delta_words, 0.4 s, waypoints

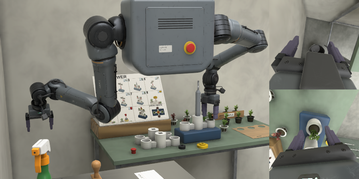R 408 499 1870, 0 100 -1, 64 -1 -77, 66. L -462 473 1613, -14 90 41, 95 0 32, 94. Base. Camera 624, 0 18 98, 100 2 0

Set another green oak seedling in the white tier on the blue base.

R left 6 up 44 away 55 ccw 10 L right 1 B500500500
